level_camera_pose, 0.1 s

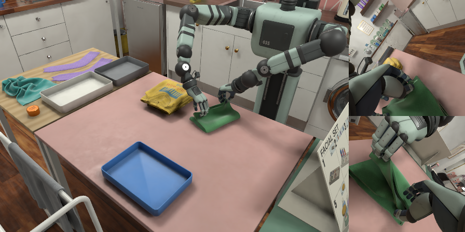R 117 689 974, 5 100 -5, 63 -7 -78, 40, tips 12 13 104, 18 66 105, 3 66 105, -11 66 102. L 239 670 1028, -5 100 7, 63 8 -77, 0, tips 14 -37 103, 17 -50 105, 3 -47 105, -10 -43 102. Base. Camera 1534, 0 59 81, 100 0 0
R529672494505600495563493422040t500500500i500500500m500500500r500500500 L560668507495600507563508423000t500500500i500500500m500500500r500500500 B500500500

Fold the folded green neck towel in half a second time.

R529673493507600494562491422034t501506500i500497500m500498500r500497500 Lt500490496i500510496m501504498
